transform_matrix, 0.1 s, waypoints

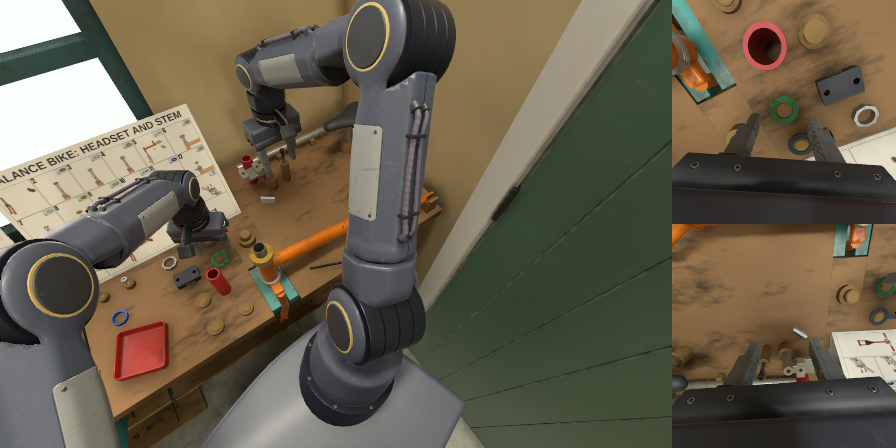R 455 -397 967, 0 1 -100, 26 97 1, 58. L 475 -166 839, 0 0 -100, 74 68 0, 58. Base. Camera 17 -58 1513, 34 -43 -84, -78 -62 0
right matrix: -0.967 0.256 0.000 0.455 0.256 0.967 0.006 -0.397 0.002 0.006 -1.000 0.967; gripper: 0.058
left matrix: -0.676 0.737 -0.003 0.475 0.737 0.676 0.002 -0.166 0.004 -0.001 -1.000 0.839; gripper: 0.058
base: 0.000 0.000 0.000

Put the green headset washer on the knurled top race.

right matrix: -0.987 0.159 0.002 0.470 0.159 0.987 -0.001 -0.421 -0.003 -0.001 -1.000 0.961
left matrix: -0.677 0.736 -0.002 0.475 0.736 0.677 0.001 -0.166 0.002 -0.001 -1.000 0.840
